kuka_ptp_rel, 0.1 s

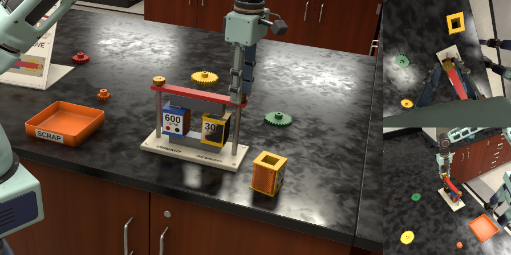R joints 27 41 31 77 -21 67 -102, 604 -78 184, 0 0 -100, -95 -32 0, 42. Torso joints 441. Base. Camera -178 -747 649, 60 64 -48, 74 -67 5

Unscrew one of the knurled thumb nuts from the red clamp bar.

PTP_REL {A1 -1.65, A2 -0.42, A3 -2.72, A4 -0.13, A5 1.88, A6 -0.23, A7 10.83}
